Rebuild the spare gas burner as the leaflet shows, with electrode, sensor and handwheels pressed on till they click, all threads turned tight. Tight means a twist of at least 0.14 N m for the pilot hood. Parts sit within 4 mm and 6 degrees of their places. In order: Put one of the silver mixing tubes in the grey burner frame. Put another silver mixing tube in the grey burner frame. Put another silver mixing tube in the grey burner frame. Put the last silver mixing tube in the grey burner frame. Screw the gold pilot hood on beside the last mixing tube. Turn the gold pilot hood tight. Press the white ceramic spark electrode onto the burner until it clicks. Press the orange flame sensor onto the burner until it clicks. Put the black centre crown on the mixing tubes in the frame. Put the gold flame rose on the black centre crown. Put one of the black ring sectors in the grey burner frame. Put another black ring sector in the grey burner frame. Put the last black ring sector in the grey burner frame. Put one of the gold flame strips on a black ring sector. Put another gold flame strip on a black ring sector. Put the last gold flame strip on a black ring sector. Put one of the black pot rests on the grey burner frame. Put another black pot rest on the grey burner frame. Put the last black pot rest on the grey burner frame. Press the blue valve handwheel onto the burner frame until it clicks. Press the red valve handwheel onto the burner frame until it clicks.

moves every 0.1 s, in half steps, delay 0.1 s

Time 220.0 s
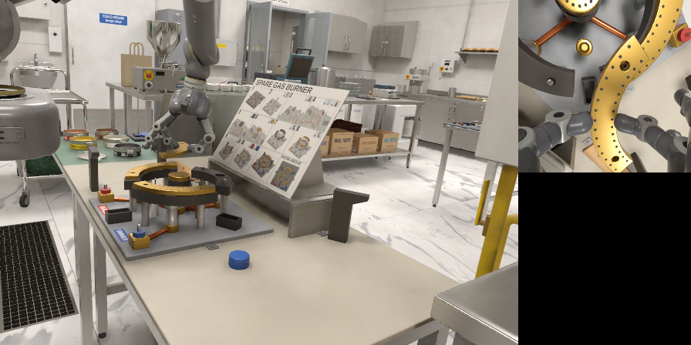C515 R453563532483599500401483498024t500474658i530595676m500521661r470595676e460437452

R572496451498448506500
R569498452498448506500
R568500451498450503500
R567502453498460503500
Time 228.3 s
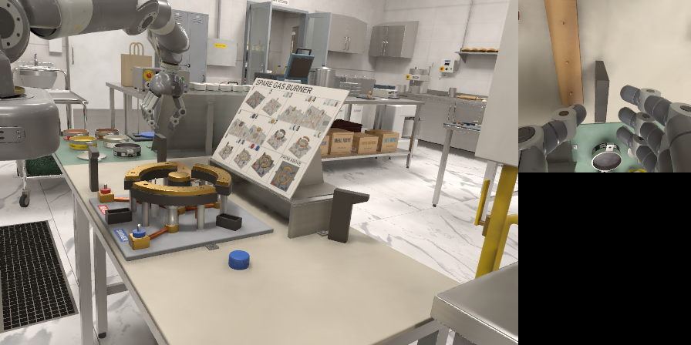C515 R419557601485599507414491449036t500467676i530527678m500527678r470527678e423475498

R500500500t500504499i500498499m500498499r500498499
Rt500513497i500495498m500495498r500495498
Rt500501500i500501500m500501500r500501500
R502508501t500500501
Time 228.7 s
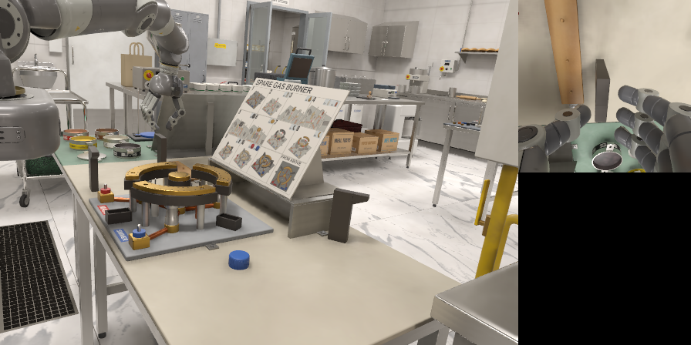C515 R419557601486599508414491449029t500473674i530525677m500525677r470525677e424475498

R502518501
R500532500
R500544500
R500544500500502500500
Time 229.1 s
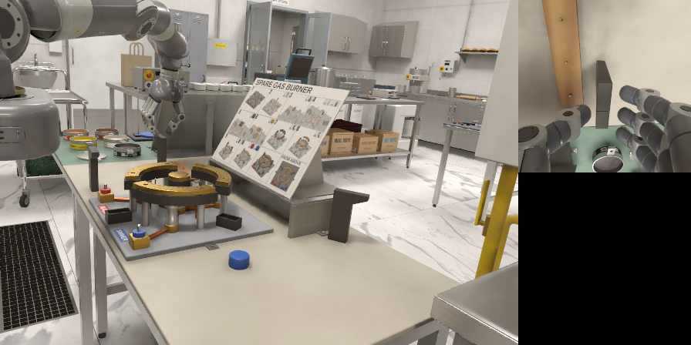C515 R419564601485599508414491449033t500470676i530527678m500527678r470527678e424479498

R500534500
R500516500500500500500
R501506498
hold
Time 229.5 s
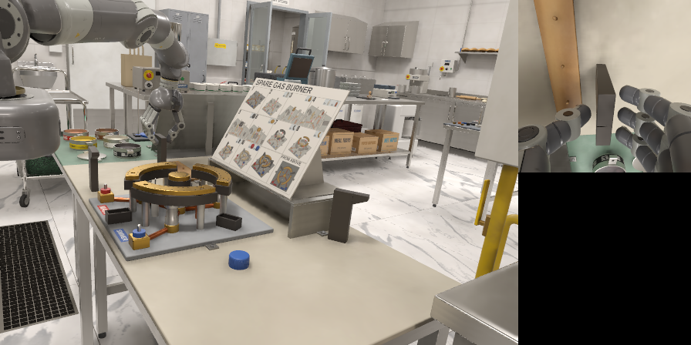C515 R419569601485599508414491450034t500470676i530527678m500527678r470527678e423482499

hold
Rt500502500i500499500m500499500r500499500
Rt500510500i500491500m500490500r500491500
R500500500t500512500i500489500m500488500r500489500
Rt500502500i500499500m500499500r500500501
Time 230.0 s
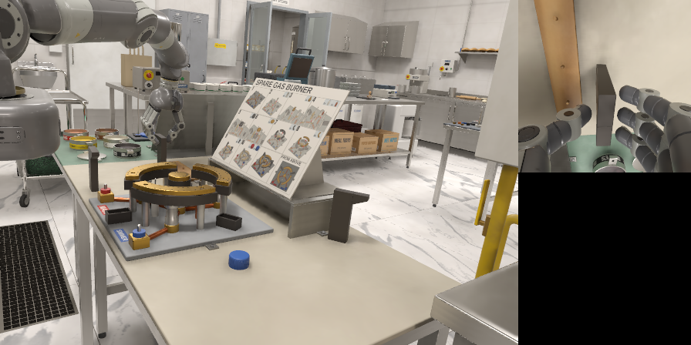C515 R419568601485599508414491450020t500477676i530521678m500520678r470521678e423481499

Rt500507498i500497499m500497499r500497499
Rt500513494i500494497m500494497r500494497
Rt500522491i500487496m500487496r500487496
hold
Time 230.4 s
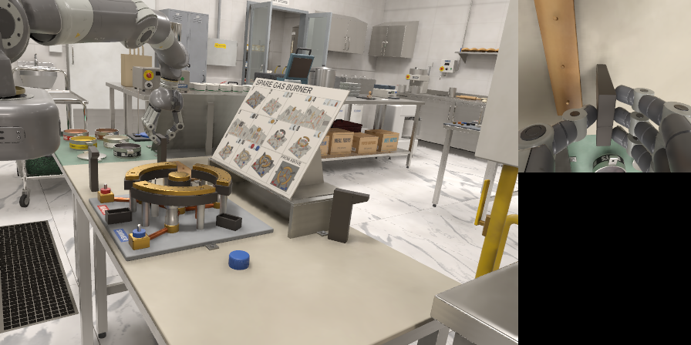C515 R419569601485599508414491450015t500480675i530519677m500519677r470519677e423482499

hold
Ri500490497
hold
R501488498
R501472498
R504448483500504500500e528450482
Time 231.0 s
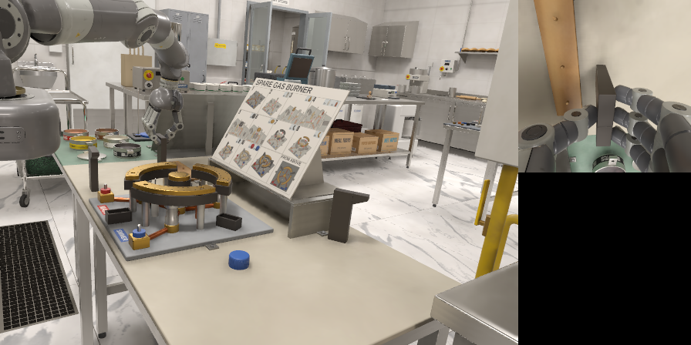C515 R419566601485599507414491450014t500480675i530518678m500518678r470518677e424480498

R508426462500508500500
R517428444500514500500
R517448433500522500500
R517464425499528502500
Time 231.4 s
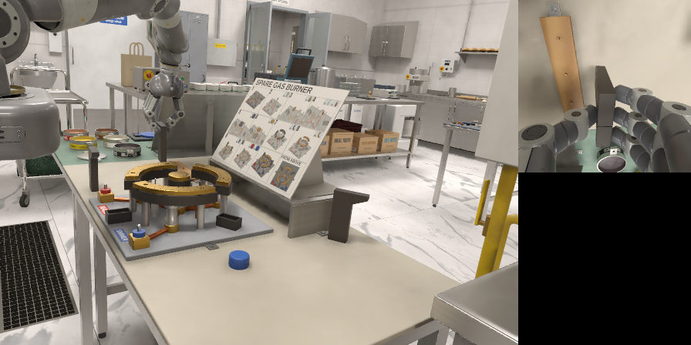C515 R422555590487599510409492460014t500480675i530518678m500518678r470518678e436460488

R516468420499532502500
R519468415497534501500
R519466415497534501500
R519468415497536501500
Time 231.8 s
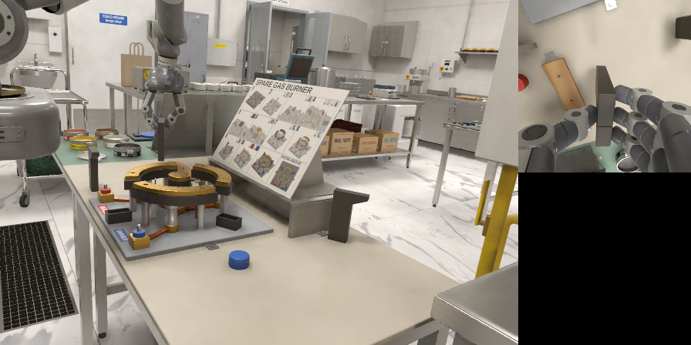C515 R426549572490599513402492485014t500480675i530518678m500518678r470518678e443441473

R519468415497536501500
R519468415499536502500
R518468417499536502500
R519468415497534501500
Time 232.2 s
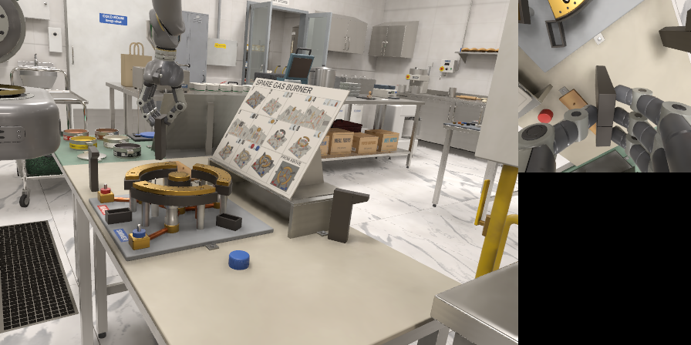C515 R430543553493599516401491513014t500480675i530518678m500518678r470518678e442425457

R519468415497534501500
R518468417497536501500
R520470418497536501500
R521470416497536501500
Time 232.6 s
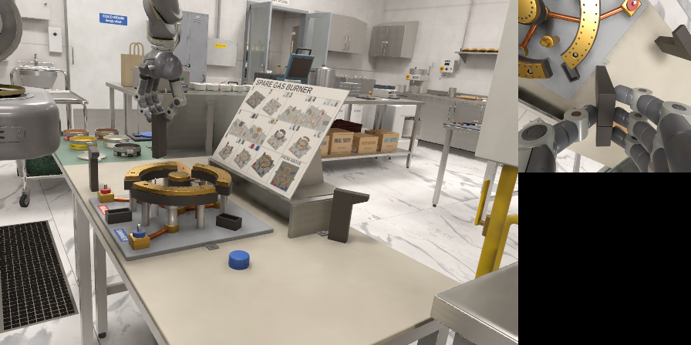C515 R434538535497599517409491540014t500480675i530518678m500518678r470518678e436412442

R519468415499536502500
R518468417499536502500
R518470417497534501500
R518470417496534502500
